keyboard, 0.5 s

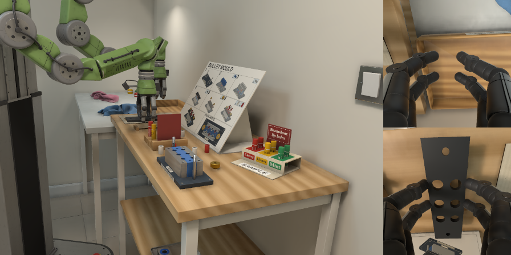R -167 294 1210, 0 100 0, -34 0 94, 50, tips 18 -33 146, 18 33 146, -18 33 146, -18 -33 146. L -158 278 1623, 0 100 0, -31 0 95, 25, tips 18 21 146, 18 -20 146, -18 -20 146, -18 21 147. Base. Camera 346, 1 26 96, 100 -4 0

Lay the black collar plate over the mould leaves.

R> d40 r70 s105 e23 x15 thumb 0 -1 0 index 0 3 1 middle 0 2 1 ring 0 -2 1
